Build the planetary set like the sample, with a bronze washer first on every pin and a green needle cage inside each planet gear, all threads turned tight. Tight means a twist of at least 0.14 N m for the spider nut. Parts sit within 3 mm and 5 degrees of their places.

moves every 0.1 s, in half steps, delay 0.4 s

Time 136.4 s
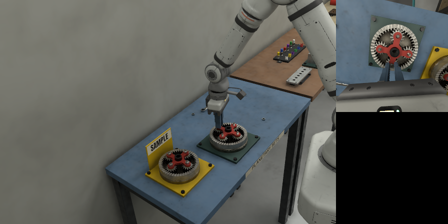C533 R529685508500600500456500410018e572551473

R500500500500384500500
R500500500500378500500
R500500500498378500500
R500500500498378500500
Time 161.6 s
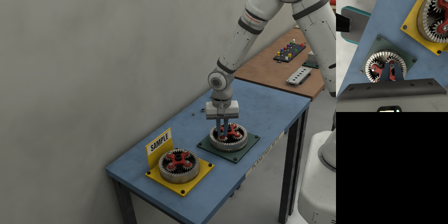C533 R529684493500600500402500518012e573547466

R502504500500622500500
R502504500500622498500
R502504498500622498500
R502504498500624498500
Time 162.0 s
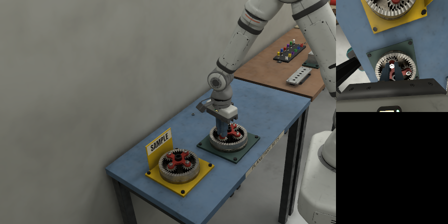C533 R529684493500600500449500586012e572547466

R502504498500624500500
R502504498500622500500
R502504498500622498500
R501504496500622498500
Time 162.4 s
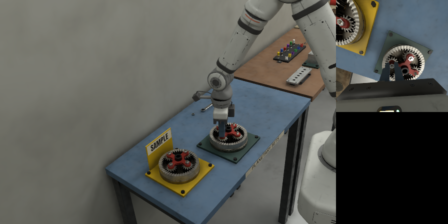C533 R529684493500600500533500594012e572547466

R501504496500624500500
R501504496500624500500
R501504496500622500500
R499504496500622500500
